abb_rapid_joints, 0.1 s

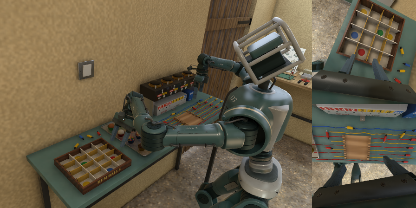R joints 96 72 -80 123 -80 103 -128, 357 -302 177, 0 -1 -100, 0 -100 1, 110. L joints 85 36 -89 86 64 -103 -48, 544 265 86, 12 43 -89, 99 -13 7, 51. Torso joints 377. Base. Camera 51 992 731, 36 -82 -45, -89 -45 10
T_ROB_R: MoveAbsJ [96.0,72.3,-79.7,122.9,-79.7,102.9,-128.1], vmax, fine, tool0;
T_ROB_R: g_MoveTo 110.0;
T_ROB_L: MoveAbsJ [85.4,35.8,-88.6,86.4,64.1,-103.3,-48.5], vmax, fine, tool0;
T_ROB_L: g_MoveTo 50.5;
Set_torso [377.3];
Set_base [0.0,0.0,0.0];

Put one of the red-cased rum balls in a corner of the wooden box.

T_ROB_L: MoveAbsJ [86.2,31.8,-90.8,86.3,60.2,-100.5,-56.5], vmax, fine, tool0;
Set_base [0.0,-0.2,0.0];
